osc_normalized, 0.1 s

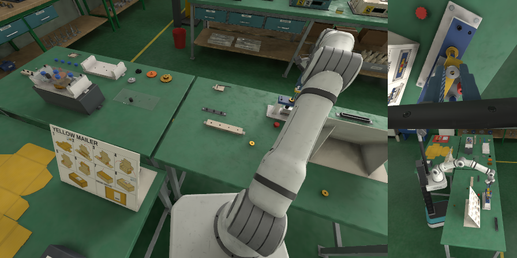R 649 -400 217, 0 0 -100, 99 15 0, 20. Base. Head -2 53. Camera -3 147 764, 60 -2 -80, -4 -100 0

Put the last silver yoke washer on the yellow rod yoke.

[0.001, -0.001, -0.015, 0.000, 0.000, 0.000, 1.00, 0.000, 0.000, 0.000, 0.000, 0.000]
